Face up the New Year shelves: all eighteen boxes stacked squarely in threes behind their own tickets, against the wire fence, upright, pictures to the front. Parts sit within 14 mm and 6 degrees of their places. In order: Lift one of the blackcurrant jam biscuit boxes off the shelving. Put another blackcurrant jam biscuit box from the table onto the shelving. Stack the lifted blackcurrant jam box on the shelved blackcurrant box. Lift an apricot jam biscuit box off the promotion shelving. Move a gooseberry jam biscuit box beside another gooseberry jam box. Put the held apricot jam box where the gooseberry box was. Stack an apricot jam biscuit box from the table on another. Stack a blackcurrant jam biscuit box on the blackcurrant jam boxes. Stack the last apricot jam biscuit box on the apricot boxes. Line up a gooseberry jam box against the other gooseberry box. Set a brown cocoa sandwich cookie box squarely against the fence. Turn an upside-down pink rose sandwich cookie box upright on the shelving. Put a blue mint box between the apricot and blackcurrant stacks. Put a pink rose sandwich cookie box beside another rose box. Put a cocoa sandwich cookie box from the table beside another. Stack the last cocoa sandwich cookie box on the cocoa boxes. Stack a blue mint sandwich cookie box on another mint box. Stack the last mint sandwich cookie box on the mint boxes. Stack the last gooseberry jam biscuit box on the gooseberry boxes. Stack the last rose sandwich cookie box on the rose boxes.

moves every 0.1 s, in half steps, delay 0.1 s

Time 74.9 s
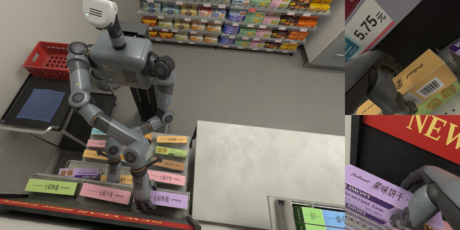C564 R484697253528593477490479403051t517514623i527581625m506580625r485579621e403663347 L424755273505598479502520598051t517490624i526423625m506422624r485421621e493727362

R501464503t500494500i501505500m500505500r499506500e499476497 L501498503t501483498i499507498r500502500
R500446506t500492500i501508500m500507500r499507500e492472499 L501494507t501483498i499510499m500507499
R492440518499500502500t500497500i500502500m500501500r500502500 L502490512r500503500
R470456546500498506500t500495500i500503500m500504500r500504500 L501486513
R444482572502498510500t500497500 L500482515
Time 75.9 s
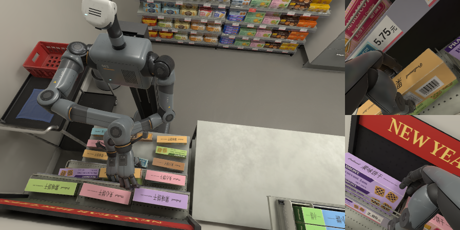C564 R465689274521595479493480402068t517505623i527589625m506589625r484589621e373658345 L425746284509597479503521598046t517488624i526425625m506424624r485423621e495729366

R445596542511496509500 L530546599e551518569
R449606533511496509500 L538566596e559516577
R452610527510496508500 L543572589e563510578
R453608524510494506500 L545574584e564502575
R454610522510496506500 L549578581501500498500e564494570
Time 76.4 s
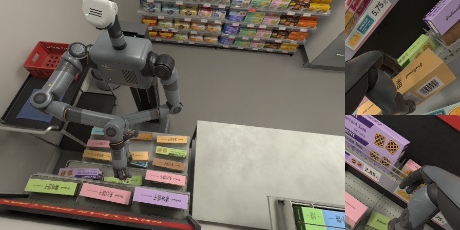C564 R450715286514598487498487401068t517505623i527589625m506589625r484589621e358668349 L434759310510597479503521598046t517488624i526425625m506424624r485423621e509734385

R457610521510496506500 L548576577
R457610519510496506500 L546572571501500498500
R459606515510496506500e485534515 L536556554
R460600513510496506500 L526538537501500498500
R468578508507496505500 L512518518
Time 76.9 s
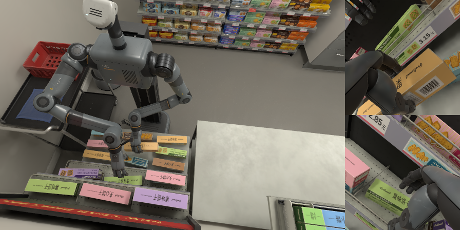C564 R439745292508600497503497400068t517505623i527589625m506589625r484589621e351679354 L446778329511597479504521598046t517488624i526425625m506424624r485423621e524731401

R478554506505498504500 L504506506r500503499
R490526502
hold
hold
hold
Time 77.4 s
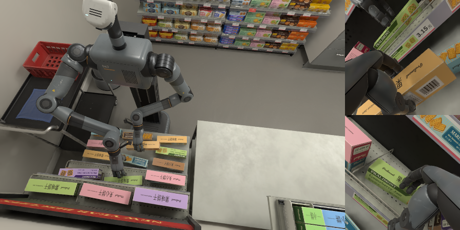C564 R433757293505600501504501400068t517505623i527589625m506589625r484589621e350684356 L448781331512597479504521598046t517488624i526425625m506424624r485424621e525731403

hold
R500500480
R502502460
R503502445e526492485 L500500500
R503502441e531492483
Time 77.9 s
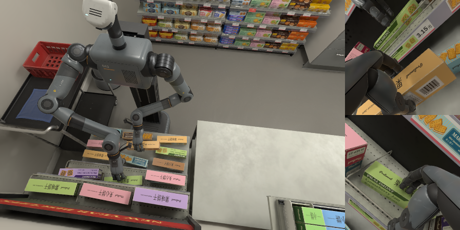C564 R434757287505600501504501400068t517505623i527589625m506589625r484589621e352684355 L448780331512597479504521598046t517488624i526425625m506424624r485424621e525731403

R503504441e534498486
R503508447e532504490
R500518468e524510495
R500528489500500500500e513514501 L499498502501502498500
R501526507503504499500 L499492502505510498500
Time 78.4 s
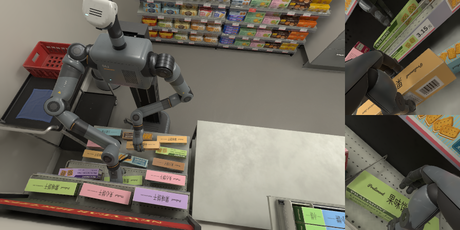C564 R435761275505600502504501400068t517505623i527589625m506589625r484589621e361684352 L448781331512597479504521598046t517488624i526425625m506424624r485424621e525730403

R501518518503508499500 L498488504512522496500
R503508529504512500500 L498482504519534495500e532482470
R504500536506516500500 L498476506526544494500e539476458
R505496539506516500500 L496470505532548496500e541470450
R504496536506514500500 L496470505533550499500
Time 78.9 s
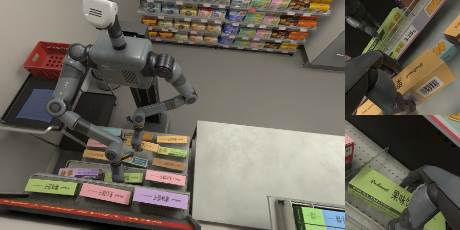C564 R435764282506600505494505400068t517505623i527589625m506589625r484589621e361686353 L447776333512599492532504595046t517488624i526425625m506424624r485424621e532727397

R503498529504510500500 L496470505532550500500
R501500518 L496472505531550504500
R500500504 L496470505529552508500
R500496496 L496470505528552512500
R500480494 L496472505525552517500t500483498i500508499r500502500
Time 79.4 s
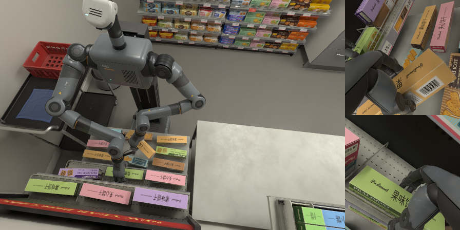C564 R436763287506600507488508401068t517505623i527589625m506589625r484589621e360687353 L446769335510598514573483566046t517488624i526425625m506424624r485424621e541716382

R499462497t500497500i500503500m500502500r500502500 L494472504522552520500
R498436510503502499500t500492500i501508500m500508500r499508500e483464495 L495472502517552522500
R493418521506504500500t500490500i501509500m500509500r499510500e476452494 L495472502511550526500
R478400526510506502500e465448501 L496474505506550528500
R462392530513506501500i500503500e456440506 L497476503501552529500
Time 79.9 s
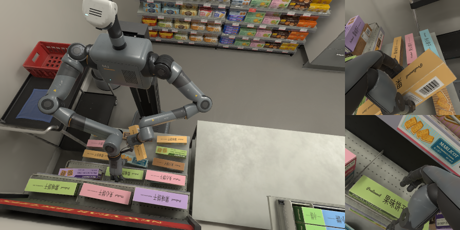C564 R435748289507599510486510401084t516496624i528597625m506597625r483598621e356680352 L444761337500597526597494522046t516488624i526425625m506424624r485423621e546704370

R445390523512506503500 L495478502495552528500
R434396513510506502500 L493480501491552527500
R427398504506504502500 L493482501489552526500
R420400495500502504500 L493482501486548524500
R416408489494500504500 L495486502488538519500
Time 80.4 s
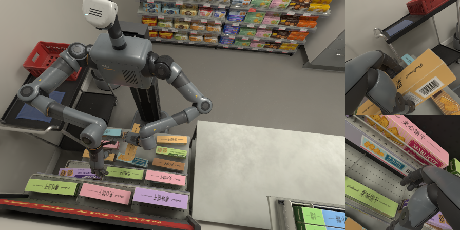C564 R418720292506599516481517403088t516494623i528599625m506599625r483599621e343665357 L442756337487597522595518473046t516488624i526425625m506424624r485423621e545701365

R410412482488498502500e448454546 L497490501491526511500
R404424475484496502500e448460552 L497496501496514505500
R400436465478496502500e451472555 L499498502497504501500
R400454454473494502500 L500500500
R397470446471492503500
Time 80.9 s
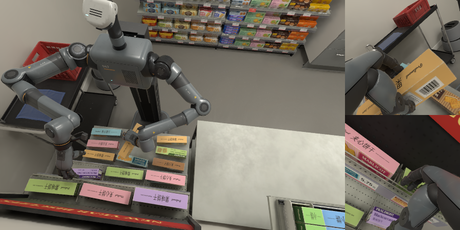C564 R393700285504600501484502401088t516494623i528599625m506599625r483599621e329655370 L441754338483597518587523457046t516488624i526425625m506424624r485423621e543702363

R401486441471492503500
R405494441471492501500
R429500453478492500500
R454500470485496500500 L500498500
R478500484
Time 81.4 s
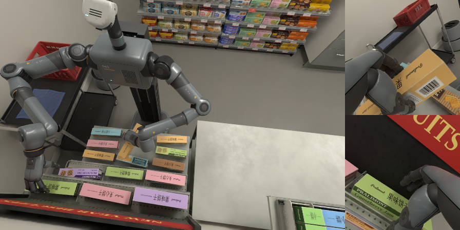C564 R370697270504598479491479403088t516494623i528599625m506599625r483599621e321657381 L441754337483597518587523457046t516488624i526425625m506424624r485423621e543702363

R495500496497500501500
hold
hold
R498516495 L501504498501490498500
R498532488 L502510496500476496500
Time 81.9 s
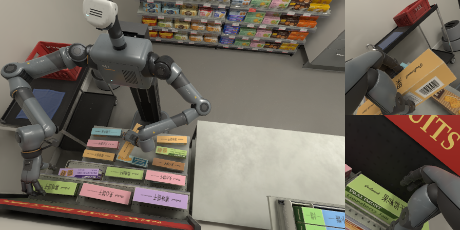C564 R369697268503597476492477403088t516494623i528599625m506599625r483599621e320658382 L441754337483597518588523458046t516488624i526425625m506424624r485423621e543702363

R501542487500498500500 L504518495499462491500
R503542488e504512491 L508524492500450489500
R500536494 L508528492498444488500
R500528500 L506528492496442490500
R500524504503500499500 L505526493495442491500
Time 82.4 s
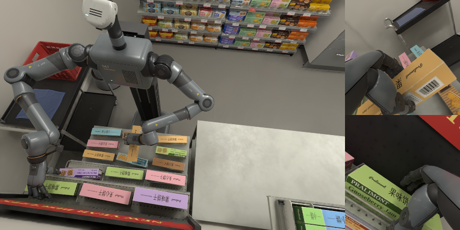C564 R368708265503597477492477403088t516494623i528599625m506599625r483599621e322662380 L443760335486598512599514497046t516488624i526425625m506424624r485423621e548701370

R500518504507502499500 L504524495495442491500e500542572
R501504507516502498500 L504526495494442493500e486560585
R502492512525504497500 L504526495494442493500
R503486514529504497500 L506528496493440495500
R504484517532504496500i500499500 L506526496492440494500
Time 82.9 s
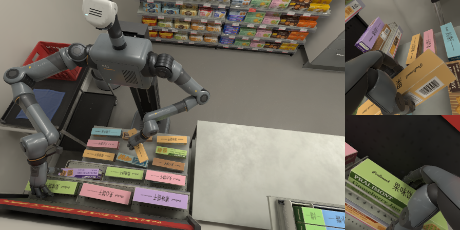C564 R369710268505599490490491401088t516494623i528599625m506599625r483599621e323661377 L444767333489599502587508548046t516488624i526425625m506424624r485423621e547713389

R503488514525502497500 L505526498492440494500t502483498i500508499r500503499
R501490509518502499500 L505526498493442497500
L505528498494442500500
Rr500499500 L505528498494440500500
R499500493 L506528500494442500500
